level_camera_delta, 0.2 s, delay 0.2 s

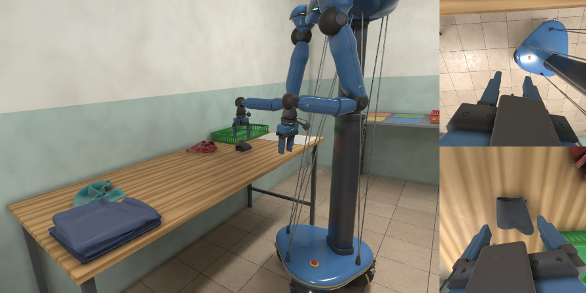R 130 400 1772, 0 100 1, -85 0 53, 94. L 285 344 1176, -7 99 11, 81 -1 59, 45. Base. Camera 505, -1 26 97, 100 5 0

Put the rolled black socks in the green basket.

R500523500500500500500 L500523500 B500500500
